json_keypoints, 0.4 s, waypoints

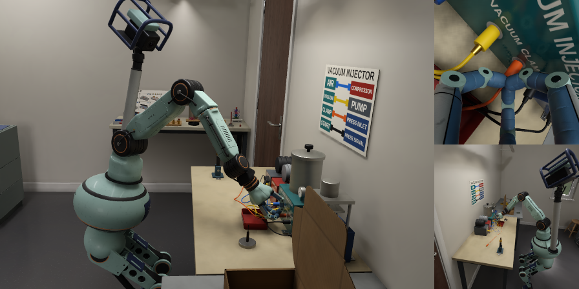R 561 -330 852, 67 -10 -74, 25 -90 34, 0, tips 0 -9 134, 5 3 131, -7 7 134. Base. Camera 205 -1524 1439, 9 96 -25, 100 -8 4
{"arm": {"points": [480.4, -318.2, 940.2, 558.2, -320.6, 848.3, 563.2, -338.8, 855.2], "thumb": [0.0, -8.6, 133.8], "index": [4.5, 3.1, 130.6], "middle": [-7.5, 6.7, 134.4]}, "base": [0.0, 0.0, 0.000]}

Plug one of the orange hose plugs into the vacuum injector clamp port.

{"arm": {"points": [491.2, -318.2, 939.6, 566.3, -309.2, 843.7, 577.6, -350.1, 859.4], "thumb": [0.0, 15.5, 110.8], "index": [-20.3, -11.9, 101.6], "middle": [20.8, -12.2, 98.4]}, "base": [0.2, 0.0, 0.000]}
